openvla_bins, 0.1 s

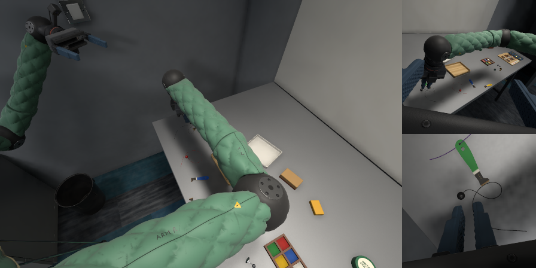R -64 -72 850, 18 59 79, 7 79 -61, 13. L -374 -284 621, 90 40 -15, -39 65 -65, 110. Camera 667, -1 -63 -78

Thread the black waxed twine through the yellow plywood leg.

127 132 133 126 124 140 30 128 128 128 128 128 128 255
